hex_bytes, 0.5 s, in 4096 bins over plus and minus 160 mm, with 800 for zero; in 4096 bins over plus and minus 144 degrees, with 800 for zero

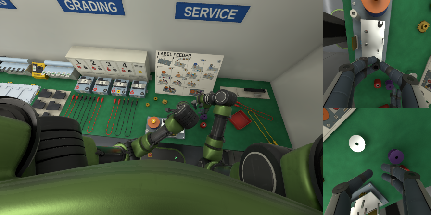R 237 700 311, 0 100 -1, 80 0 -60, 17, tips 0 -18 145, 12 17 146, -12 17 146. L 104 648 231, 0 100 1, 14 -1 99, 5, tips 0 12 145, 12 -10 146, -12 -10 146. Base. Camera 785, 0 91 42, 100 0 0

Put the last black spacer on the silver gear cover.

801804800800800800DD98008008008008008008008008006F76B28BC7FD801805FFF800800800800800800800800800800800800
